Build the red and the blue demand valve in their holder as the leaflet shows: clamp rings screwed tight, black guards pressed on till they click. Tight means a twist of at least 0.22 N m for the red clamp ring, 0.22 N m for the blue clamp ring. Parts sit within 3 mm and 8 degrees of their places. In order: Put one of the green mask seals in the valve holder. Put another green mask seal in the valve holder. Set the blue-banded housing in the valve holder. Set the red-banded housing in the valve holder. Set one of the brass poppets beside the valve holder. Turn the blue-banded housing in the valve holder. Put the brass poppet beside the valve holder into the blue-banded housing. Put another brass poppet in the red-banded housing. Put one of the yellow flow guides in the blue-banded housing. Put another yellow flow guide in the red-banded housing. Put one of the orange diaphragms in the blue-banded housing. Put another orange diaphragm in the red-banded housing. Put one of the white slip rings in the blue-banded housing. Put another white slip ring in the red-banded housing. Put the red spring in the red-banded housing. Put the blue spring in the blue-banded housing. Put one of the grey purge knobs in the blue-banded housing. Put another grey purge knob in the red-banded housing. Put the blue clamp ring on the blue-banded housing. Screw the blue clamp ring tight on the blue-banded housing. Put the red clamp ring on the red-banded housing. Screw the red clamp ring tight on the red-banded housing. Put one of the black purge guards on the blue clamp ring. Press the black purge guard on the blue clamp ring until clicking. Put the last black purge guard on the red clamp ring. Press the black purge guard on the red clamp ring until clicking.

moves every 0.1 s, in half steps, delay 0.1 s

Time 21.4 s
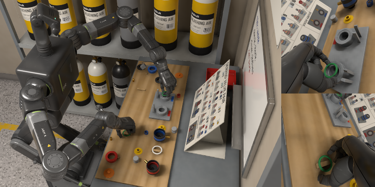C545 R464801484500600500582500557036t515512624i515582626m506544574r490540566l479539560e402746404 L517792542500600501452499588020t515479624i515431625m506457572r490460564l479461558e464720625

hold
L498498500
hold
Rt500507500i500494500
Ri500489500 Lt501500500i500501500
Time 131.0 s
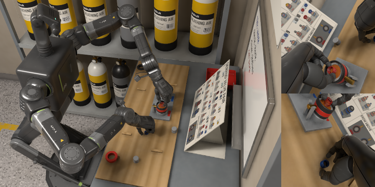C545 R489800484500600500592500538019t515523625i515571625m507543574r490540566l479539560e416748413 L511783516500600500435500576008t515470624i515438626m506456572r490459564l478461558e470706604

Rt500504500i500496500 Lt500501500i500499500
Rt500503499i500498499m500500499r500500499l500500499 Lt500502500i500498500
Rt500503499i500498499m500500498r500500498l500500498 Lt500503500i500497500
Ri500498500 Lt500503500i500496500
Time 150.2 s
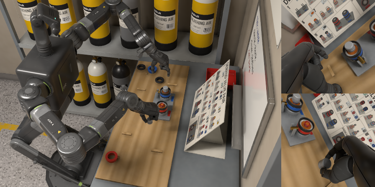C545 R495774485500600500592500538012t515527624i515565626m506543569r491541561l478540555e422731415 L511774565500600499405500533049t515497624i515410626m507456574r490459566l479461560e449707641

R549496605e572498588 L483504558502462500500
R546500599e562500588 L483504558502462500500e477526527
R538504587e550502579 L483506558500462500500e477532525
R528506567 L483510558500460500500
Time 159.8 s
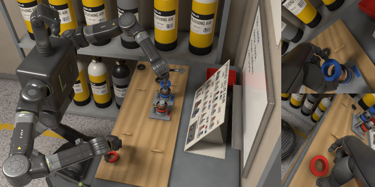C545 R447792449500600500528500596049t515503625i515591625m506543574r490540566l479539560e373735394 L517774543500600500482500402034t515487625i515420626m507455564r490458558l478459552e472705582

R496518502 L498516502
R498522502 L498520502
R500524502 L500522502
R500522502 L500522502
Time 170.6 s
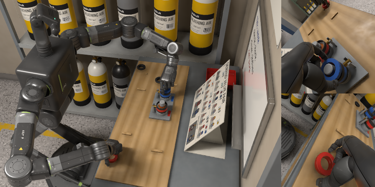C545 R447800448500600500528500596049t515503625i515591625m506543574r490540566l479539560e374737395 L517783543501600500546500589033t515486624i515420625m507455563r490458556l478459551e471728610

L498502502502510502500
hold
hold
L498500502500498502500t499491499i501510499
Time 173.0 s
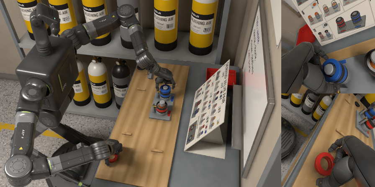C545 R447800449500600500528500596049t515503625i515591625m506543574r490540566l479539560e374737395 L517783543500600499402500482044t515494624i515413625m506457574r490460566l478461560e469711612

L498498502502378500500
L496498502502378502500e516522400
L496500502500380502500e508510404
L496498502500380502500e502506408
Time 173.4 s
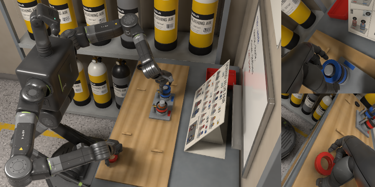C545 R447800448500600500528500596049t515503625i515591625m506543574r490540566l479539560e374737395 L517783543500600500447500415044t515494624i515413625m506457574r490460566l478461560e474714592

L496496502500378500500
L498496502500380500500e498528426
L498500502500396502500
L498498502500424500500e495516458
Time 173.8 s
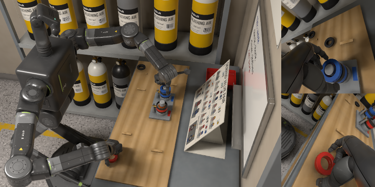C545 R447800448500600500528500596049t515503625i515591625m506543574r490540566l479539560e374737394 L517782543500600500528500404044t515494624i515413625m506457574r490460566l478461560e474718575

L496498502500450500500e493494468
L500496504500474500500
hold
hold
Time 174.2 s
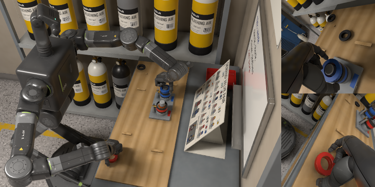C545 R447800448500600500528500596049t515503625i515591625m506543574r490540566l479539560e374737394 L517782543500600500564500423044t515494624i515413625m506457574r490460566l478461560e473718568

L498500502
hold
Lt500495500i500505500
Lt500489500i500511500
L498498502500502498500t500497500i500503500
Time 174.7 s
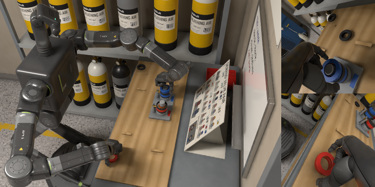C545 R447800448500600500528500596049t515503625i515591625m506543574r490540566l479539560e374737394 L517782543499600500564501423042t515492624i515414625m506457574r490460566l478461560e473719568

L498498504500506498500t500494500i501506500m500500498r500500498l501500498
L500498504500514500500t500489499i501511499m500500497r500500497
L500500502498526500500t501487498i501513498m500500497r500500497l501500497
L498500502500548500500t501485498i501515498m500500497r500500497
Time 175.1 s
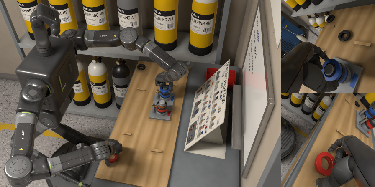C545 R447800448500600500528500596049t515503625i515591625m506543574r490540566l479539560e374737394 L517782543500600500561500420033t515486625i515420626m506457572r490460564l479461558e473718569

L498500502500574500500i502516498m500500497r500500497l500500498
L498500502500592500500t500486498m500500497r500500497l500500498
L498500502500600500500m500500497r500500497l500500498
L500500504500600500500
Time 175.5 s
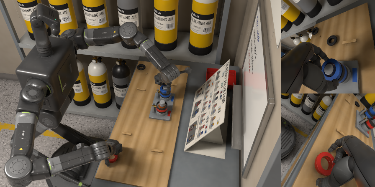C545 R447800448500600500528500596049t515503625i515591625m506543574r490540566l479539560e374737394 L517783543500600500519500402032t516485624i515421625m506457568r490460561l479461555e473712574

L500500504500600500500m500500497r500499497l500499498
L500500502500600500500
L498500502500598500500
L498500502500598500500t500485498m500499498r499499499l500499498
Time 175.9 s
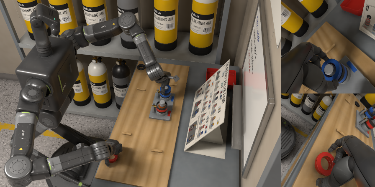C545 R447800448500600500528500596049t515503625i515591625m506543574r490540566l479539560e374737394 L517783543500600500451500413032t516486624i515421625m506456565r490459557l479460553e472705586

L498500502500600500500
L498500502500600500500
L498500502500600502500m500499499r500498499
L498500502500600502500
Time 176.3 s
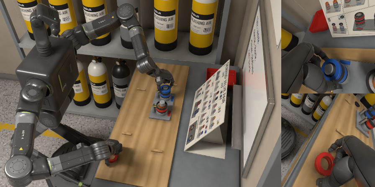C545 R447800449500600500528500596049t515503625i515591625m506543574r490540566l479539560e374737395 L517783543500600501407500463032t516486624i515421625m506456563r490458556l478459551e470703603

L498502502498600500500
L498502502498600500500
L498502504498600502500
L498502502496596504500
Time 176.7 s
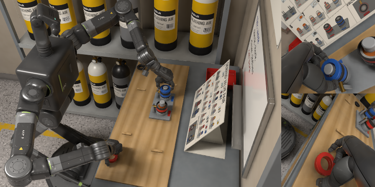C545 R447800449500600500528500596049t515503625i515591625m506543574r490540566l479539560e374737395 L516783543500600501405500532033t515485624i515421625m506455562r490457556l478459551e465706619

L498500500490584508500
L496500498490578512500
L496502500496588508500
L498504504500608498500
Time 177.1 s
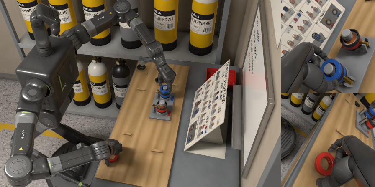C545 R447800449500600500528500596049t515503625i515591625m506543574r490540566l479539560e374737394 L516783542496600498441499581033t515485624i515421625m506455562r490457556l478459551e463712625

L500504504500622490500
L500502502498618494500
L498502502500606498500
L498502500500584502500
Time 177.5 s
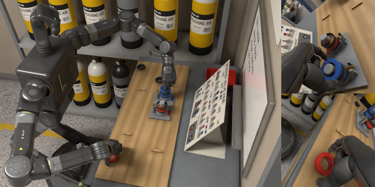C545 R447800449500600500528500596049t515503625i515591625m506543574r490540566l479539560e374737394 L517783543501600500513499599033t516485624i515421625m506455562r490457556l478459551e468725619

L498502502500562504500
L498502502500536504500
L498502502500516502500
hold
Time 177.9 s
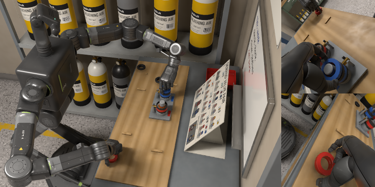C545 R447800448500600500528500596049t515503625i515591625m506543574r490540566l479539560e374737395 L517783543501600499556500583033t516485624i515421625m506455562r490457556l478459551e472729607

L498502502502500502500
hold
hold
L498500502500498500500t499491499i501509499
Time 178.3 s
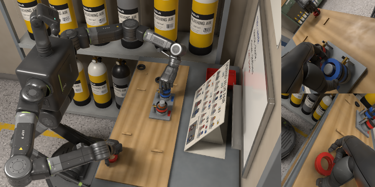C545 R447800449500600500528500596049t515503625i515591625m506543574r490540566l479539560e374737395 L517783543501600500557500582033t516485624i515421625m506455562r490457556l478459551e472729606

L498500502500496502500t500499500i500502500
L498500502500486502500t500501500i500499500
L496500502500472502500t500502500i500499500
L498500502500442502500t500502500i500499500
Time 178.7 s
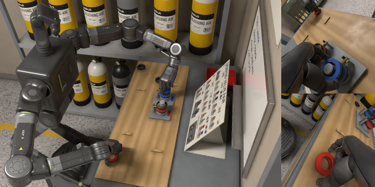C545 R447800449500600500528500596049t515503625i515591625m506543574r490540566l479539560e374737395 L517783543501600500554500584035t516486624i515419625m506455562r490457556l478459551e472729607

L498498502500412502500t501502500i500498500e470484579
L498496502500396500500t500506500i500494500m500501503r500502502l500501501
L496496502498396500500m500502507r500501504l500501503e464454569
L496496500496408500500t499503500i500498500m500502507r500503504l501503504
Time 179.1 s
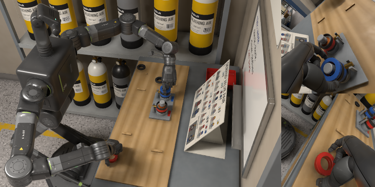C545 R447800449500600500528500596049t515503625i515591625m506543574r490540566l479539560e374737394 L517784543500600501505499600040t516490624i516415625m506455563r490457556l478459551e467726620

L496496500498422500500m500501507r500501506l501501505
L498496500498430500500m500500505r500500504e490446506
L498496500500432500500r500500504l500500502e494452498
Re500502500 L498496500500432500500r500500502l500500502e498480496
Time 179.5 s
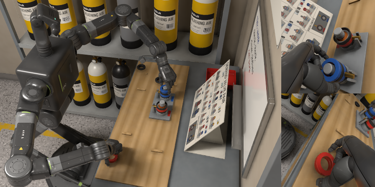C545 R447800449500600500528500596049t515503625i515591625m506543574r490540566l479539560e374737395 L517783543500600500450500586043t515493624i516413625m506457572r490459563l479461557e463716626

L496500500500430500500r500500502e504514496
L500496500500424498500m500500501l501500502
L502498502500414498500
L502496500500404498500
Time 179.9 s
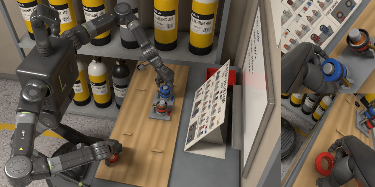C545 R447800449500600500528500596049t515503625i515591625m506543574r490540566l479539560e374738394 L516783543499600500415499553043t515493624i516413625m506457574r490459565l479461559e463715625

L500498500500398500500
L498498500500394500500e534492415
L500496502500390500500
L500496502502388500500
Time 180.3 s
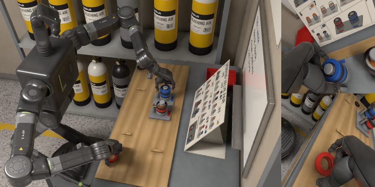C545 R447800449500600500528500596049t515503625i515591625m506543574r490540566l479539560e374737394 L516783543500600499401500488043t515493624i516413625m506457574r490459566l479461560e469715614

L498500502502390502500e524512405
L496498502502390502500
L496498502502390502500e512504402
L496500502502390502500e504486400
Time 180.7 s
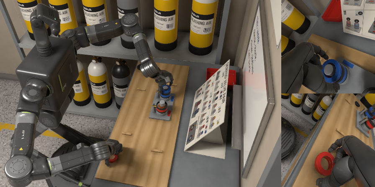C545 R447800448500600500528500596049t515503625i515591625m506543574r490540566l479539560e374737395 L517783543500600499437500423043t515493624i516413625m506457574r490459566l479461560e474716596

L498496502500390500500e498478406
L498494502500390500500e496498420
L498496502500392500500
L498498502500400500500
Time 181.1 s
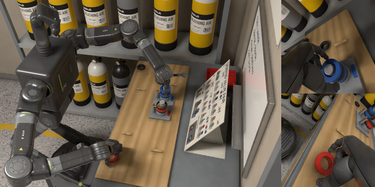C545 R447800448500600500528500596049t515503625i515591625m506543574r490540566l479539560e374737395 L517783543500600500508500400043t515493624i516413625m506457574r490459566l479461560e474714578

L498500502500424500500
L498500504500452500500e497508472
L498498504500470500500e493482470
L500496502500484500500
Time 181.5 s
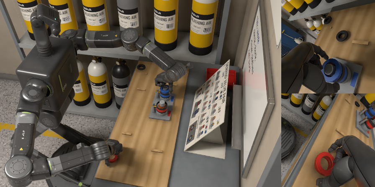C545 R447800449500600500528500596049t515503625i515591625m506543574r490540566l479539560e374737395 L516783543500600500559500419043t515493624i516413625m506457574r490459566l479461560e474720570

hold
hold
hold
L498498504t500498500i500502500
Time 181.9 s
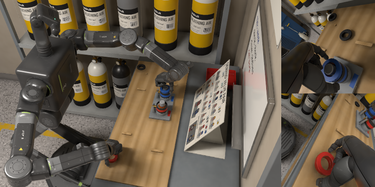C545 R447800448500600500528500596049t515503625i515591625m506543574r490540566l479539560e374737395 L517783543499600500565501424043t515493624i516413625m506457574r490459566l479461560e473718567

Lt500493500i500507500
Lt500499500i500503500
L498498502500504498500t500495500i500505500m500500499l500500499
L498498502500508500500t500498500m500499500l500499500
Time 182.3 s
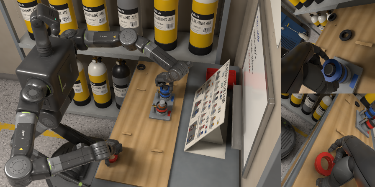C545 R447800448500600500528500596049t515503625i515591625m506543574r490540566l479539560e374737395 L517783543499600500565501424037t515489624i516418625m506457574r490459566l479461560e473718567

L498498502500518500500t500496500i500505500l500500501
L500498502498532500500t500496500i499500500l500500501
L500498502498556500500i500504500
L498498504500580500500t500492499i501510499m500500497r500500498l500500498
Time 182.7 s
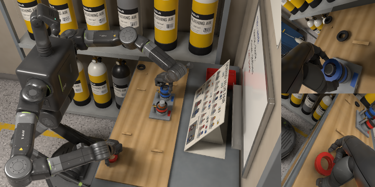C545 R447800448500600500528500596049t515503625i515591625m506543574r490540566l479539560e374737395 L517783543500600500555500416034t516487624i515419626m506456574r490459566l479461560e473716569

L498500504500596500500t500487499i502516498r500500497l501500497
L498500502500600500500t500487498m500500497r500500497
L500500502500600500500t500485498i502516498m500500497r500500497l501499497
L500500502500598500500m500500497r500500497
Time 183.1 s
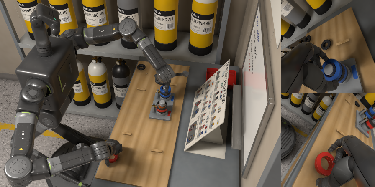C545 R447800448500600500528500596049t515503625i515591625m506543574r490540566l479539560e374737395 L517783543500600500497500400032t515486624i515421625m506456571r490459563l479461557e473708577

L500500502500598500500m500500497r500500497l500500498
L498500502500600500500m500500497r500500497l500500498
L498500502498600500500
L498500502498600500500i501515498m500500497r500499497l500499498
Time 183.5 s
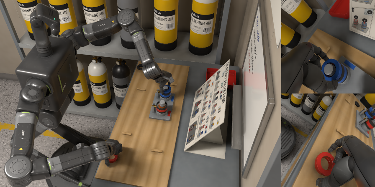C545 R447800448500600500528500596049t515503625i515591625m506543574r490540566l479539560e374737395 L517783543500600501434500425032t515486624i515421625m506456567r490459559l479460554e471702590

L498500502498600500500
L498500502500598500500m500500497l500499498
L498502502500598500500
L498502502500598500500m500499499r499499499l500499499
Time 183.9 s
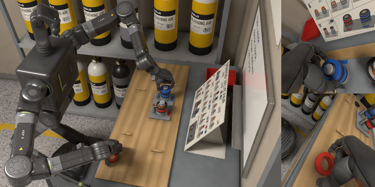C545 R447800449500600500528500596049t515503625i515591625m506543574r490540566l479539560e374737395 L517783543500600500401500485032t515486624i515421625m506456564r490459557l479459552e468702608

L498500504498600502500
L498502504498600502500
L498502502494592504500
L496500498488578510500
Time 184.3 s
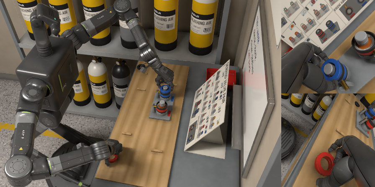C545 R447800449500600500528500596049t515503625i515591625m506543574r490540566l479539560e374737395 L516783543499600501415499552032t515485624i515421625m506455563r490458556l478458551e463705621

L496500496490576514500
L496502500496592508500
L500504504502616494500
L500504506500626486500
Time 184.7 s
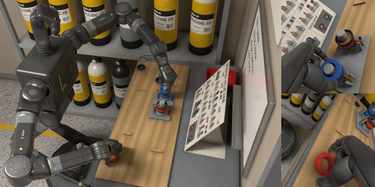C545 R447800449500600500528500596049t515503625i515591625m506543574r490540566l479539560e374737395 L516783542494600498456499590032t514485624i515421625m506455563r490458556l478458551e464716625

L500502502498620492500
L498502502498606498500
L498502502500582502500
L498502502500556504500
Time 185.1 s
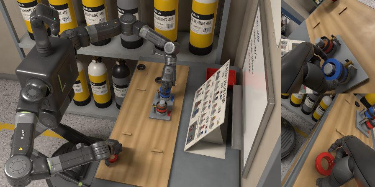C545 R447800448500600500528500596049t515503625i515591625m506543574r490540566l479539560e374737395 L517783543502600500534499594032t516485624i515421625m506455563r490458556l478458551e470727613

L498502502502530504500
hold
hold
L498498502500500500500t499487498r500499500
